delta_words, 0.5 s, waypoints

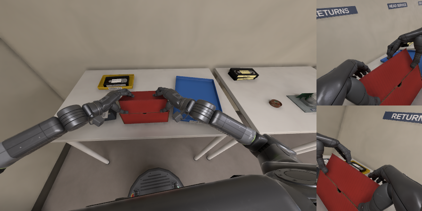R 6 405 348, -53 80 27, -37 -51 77, 72, tips 16 6 125, 21 94 128, 4 93 125, -13 91 121, -27 92 108. L -147 404 338, 50 80 34, -28 52 -81, 70, tips 16 -7 126, 21 -92 126, 4 -92 125, -13 -91 122, -28 -90 109. Base. Head -9 49. Camera 551, 0 78 63, 100 0 0

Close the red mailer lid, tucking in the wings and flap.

R right 1 down 15 near 15 tipnear 10 cw 3 tipright 3 close 3t499501500i500502499m500500500r500501500l499503499 L right 1 down 15 near 14 tipnear 11 ccw 3 tipleft 2 close 4t500498499i500502500m500502500r500499499l500501500
